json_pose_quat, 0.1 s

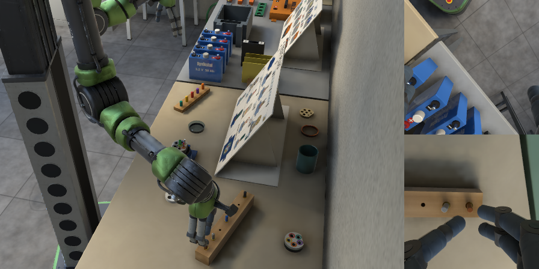R 350 -512 936, 0 -10 -100, -48 -87 8, 14, tips 0 -16 145, 12 15 146, -12 15 147. L 272 420 1042, 0 0 -100, -51 86 0, 126, tips 0 75 145, 12 -74 147, -12 -74 147. Base. Camera 303 -1180 1802, 5 77 -64, 100 -7 0
{"right": {"position": [0.350, -0.512, 0.936], "rotation": [0.047, 0.968, -0.246, 0.014], "gripper": 0.014, "thumb": [0.000, -0.016, 0.145], "index": [0.012, 0.015, 0.146], "middle": [-0.012, 0.015, 0.147]}, "left": {"position": [0.272, 0.420, 1.042], "rotation": [0.001, 0.262, -0.965, 0.000], "gripper": 0.126, "thumb": [0.000, 0.075, 0.145], "index": [0.012, -0.074, 0.147], "middle": [-0.012, -0.074, 0.147]}, "base": [0.000, 0.000, 0.000]}

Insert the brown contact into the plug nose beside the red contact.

{"right": {"position": [0.350, -0.512, 0.913], "rotation": [0.047, 0.968, -0.246, 0.016]}}
